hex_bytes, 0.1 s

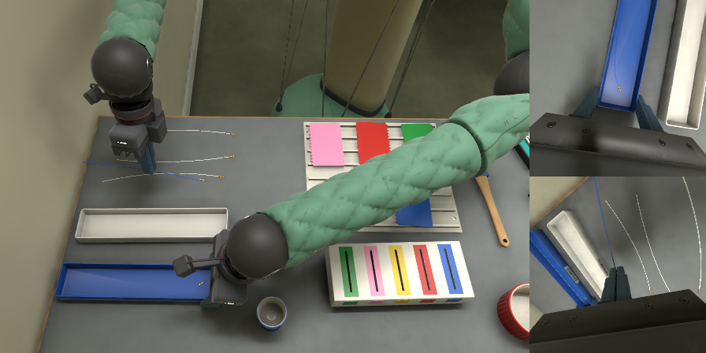R -213 660 400, -1 97 -24, 21 24 95, 1. L -92 722 197, -42 91 1, 1 0 100, 60. Camera 1590, 1 87 50, 100 -1 0

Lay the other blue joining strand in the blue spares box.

7BF6EE84B8237D07AEF7F8018008008008008007C5
